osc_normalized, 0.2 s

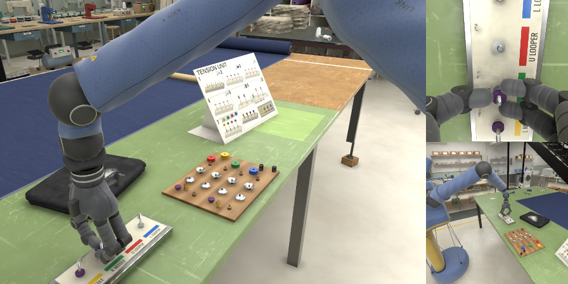R 782 -437 891, 0 0 -100, -97 24 0, 7, tips 0 -16 158, 15 13 160, -15 13 160. Base. Camera 358 16 1422, 31 -85 -43, -94 -35 0

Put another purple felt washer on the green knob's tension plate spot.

[-0.002, -0.001, -0.030, 0.000, 0.000, 0.000, 0.96, 0.000, 0.000, 0.000, 0.000, 0.000, 0.000, 0.000, 0.000, 0.000, 0.000, 0.000, 0.000]
